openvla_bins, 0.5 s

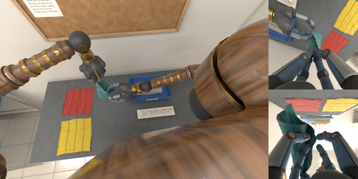R -183 41 865, -95 22 24, -15 36 -92, 36, tips 0 -28 179, 28 0 179, 0 28 178, -28 0 179. L -216 -65 718, 0 44 90, -25 87 -42, 2, tips 0 10 182, 9 0 183, 2 -11 184, -10 2 184. Base. Head -28 64. Camera 1861, 0 -43 -90

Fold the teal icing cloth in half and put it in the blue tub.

128 128 128 128 128 128 48 128 128 128 128 128 128 128 128 128 128 128 128 128 128 128 128 128 128 0 128 128 128 128 128 128 128 128 128 128 128 128 128 128 128 128 128
